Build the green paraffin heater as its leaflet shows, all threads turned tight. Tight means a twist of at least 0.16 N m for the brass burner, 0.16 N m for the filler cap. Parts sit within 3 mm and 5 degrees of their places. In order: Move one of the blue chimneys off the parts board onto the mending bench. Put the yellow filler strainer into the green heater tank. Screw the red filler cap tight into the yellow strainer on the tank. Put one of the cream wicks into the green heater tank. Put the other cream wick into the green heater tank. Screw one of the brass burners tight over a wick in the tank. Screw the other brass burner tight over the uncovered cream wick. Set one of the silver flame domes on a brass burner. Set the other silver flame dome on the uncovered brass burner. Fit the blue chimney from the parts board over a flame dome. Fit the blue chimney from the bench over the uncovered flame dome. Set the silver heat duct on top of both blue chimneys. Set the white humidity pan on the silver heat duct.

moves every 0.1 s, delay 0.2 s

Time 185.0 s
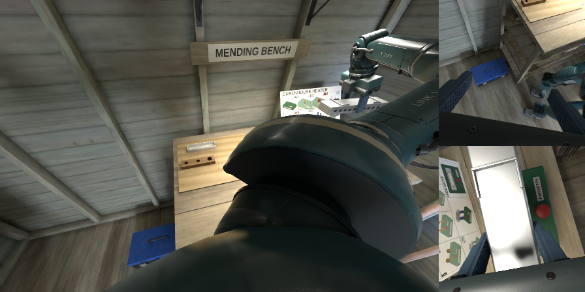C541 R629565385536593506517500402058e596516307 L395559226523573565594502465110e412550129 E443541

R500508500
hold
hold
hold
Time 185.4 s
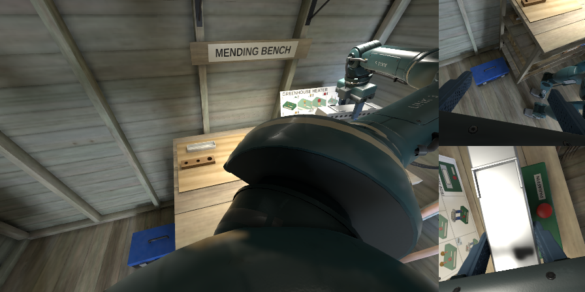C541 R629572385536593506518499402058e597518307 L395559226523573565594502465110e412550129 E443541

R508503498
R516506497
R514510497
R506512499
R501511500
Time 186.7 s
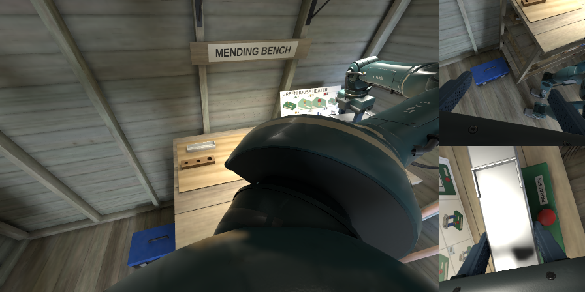C541 R634581384536593506518499402058e598522308 L395559226523573565594502465110e412550129 E443541

hold
hold
hold
hold
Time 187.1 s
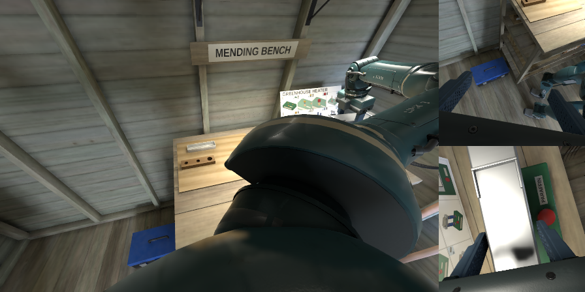C541 R634581384536593506518499402070e598522308 L395559226523573565594502465110e412550129 E443541

R500487500
R499473500e499493499
R491466501500495500500
R480468504500489500500
R465476507499480500500
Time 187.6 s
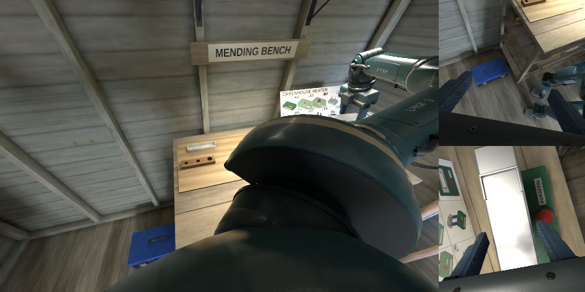C541 R633574384536593506518500402070e598520307 L395559226523573565594502465110e412550129 E443541

R452485509500473500500
R445493511500469500500e503499488
R444499511500469500500
R443504511499469501500
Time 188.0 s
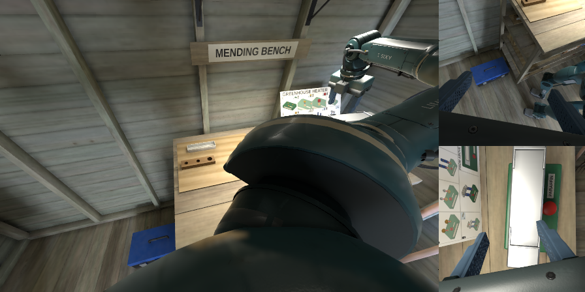C541 R620566387533593515543499410070e598515303 L395559226523573565594502465110e412550129 E443541

R443506510500468501500
R442508510500468501500
R444509510500469501500e500511510
R444511510500469500500e499512514
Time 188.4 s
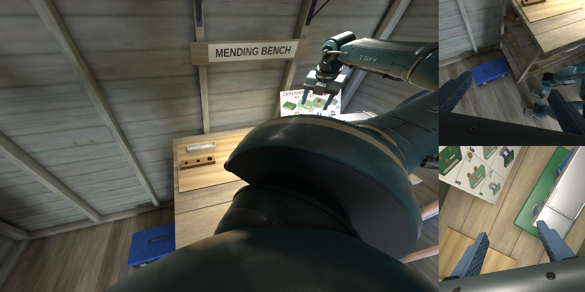C541 R593567391521594528583498444070e598516302 L395559226523573565594502465110e412550129 E443541

R443511510500469500500e498511515
R444512509500469501500e496510518
R444513508500469501500e494511521
R445514508500470500500e492511524
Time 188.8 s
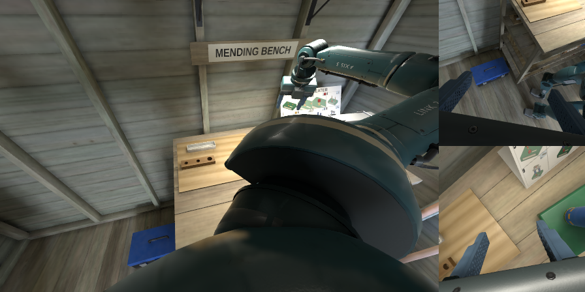C541 R568572395506594534599498486070e598520307 L395559226523573565594502465110e412550129 E443541

R445515508499470500497
R445516507499470501500
R446516507500470501500
R445516507501470501500
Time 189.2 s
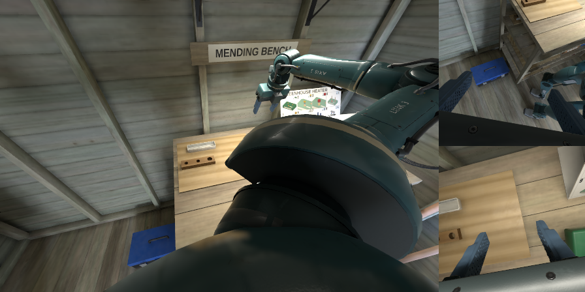C541 R547577398493594533597498526069e594525317 L395559226523573565594502465110e412550129 E443541

R445517506500470500500
R446519506500470500500
R447519506500470500500
R449520506500471500500
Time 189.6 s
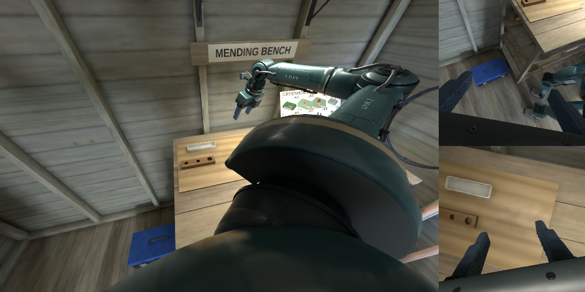C541 R524585400479594526576500565067e586529330 L395559226523573565594502465110e412550129 E443541

R449521506500471500500
R448522506500471501500
R449523505501471501500
R451525505501472500500
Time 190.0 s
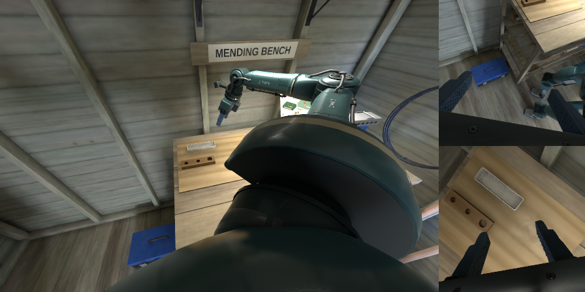C541 R502594403470595513541500591067e573536343 L395559226523573565594502465110e412550129 E443541

R453527505500472500500
R456529505500474500500
R461531504501477500500
R472530502501484500500e463513507
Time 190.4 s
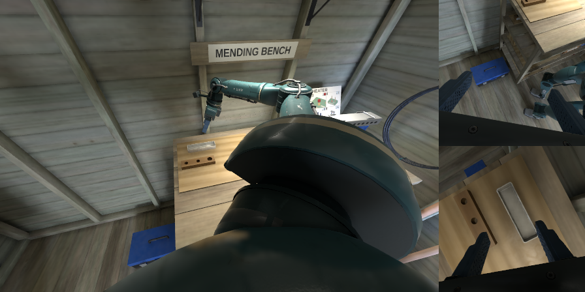C541 R479606405467594497496501600067e554544354 L395559226523573565594502465110e412550129 E443541

R484525501500491500500
R494513502501496501500
hold
hold
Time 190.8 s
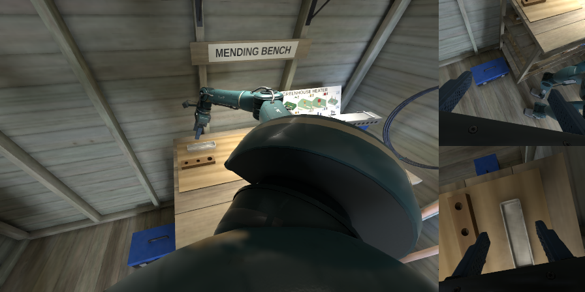C541 R468618405468594490475502597067e537550357 L395559226523573565594502465110e412550129 E443541

hold
R500500500
hold
R500507500
R500519500
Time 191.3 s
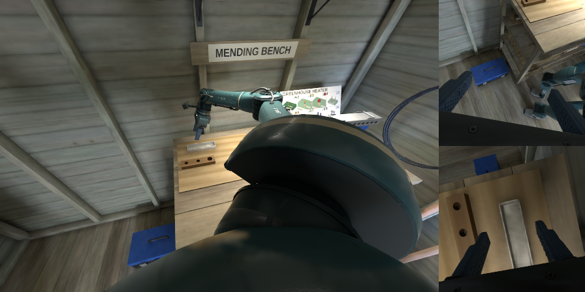C541 R468618405468594491475500597067e537551357 L395559226523573565594502465110e412550129 E443541

R500533500
R500543499
R500542499
R500534500
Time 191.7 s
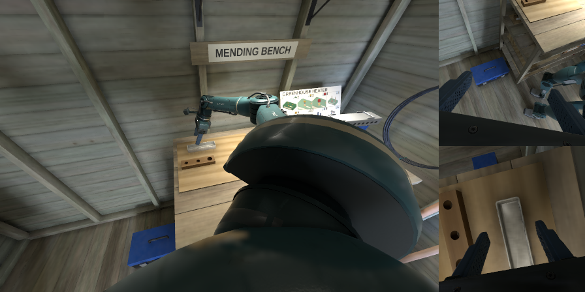C541 R468628405468594491475501597067e535554357 L395559226523573565594502465110e412550129 E443541

R500521500500500500500
R500509500
hold
hold
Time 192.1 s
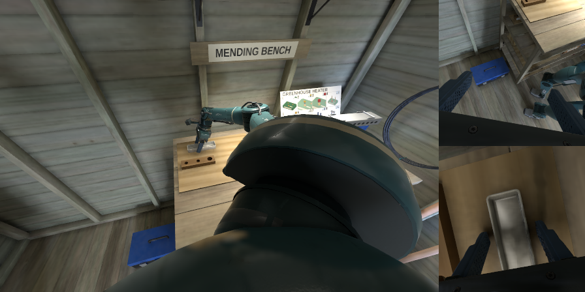C541 R468641405468594490475501597067e530561355 L395559226523573565594502465110e412550129 E443541

R500500500500500500469
R500500500
hold
hold
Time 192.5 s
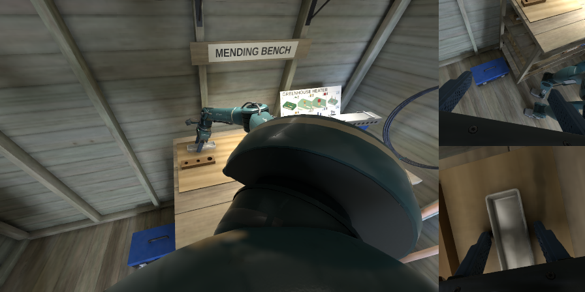C541 R468641405467594491475501597058e530561355 L395559226523573565594502465110e412550129 E443541

hold
hold
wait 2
R501487500
R503473500500502500500
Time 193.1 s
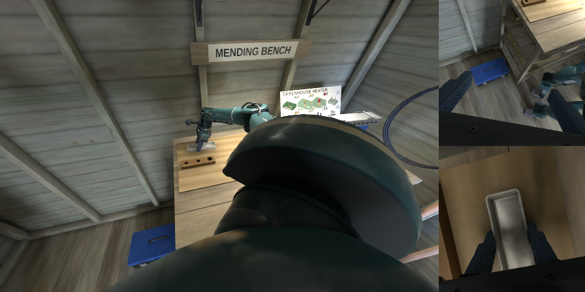C541 R468641405467594491475501597044e530561355 L395559226523573565594502465110e412550129 E443541

R513462499500508500500
R524459497500513500500
R533459496500518500500
R538463495499521500500
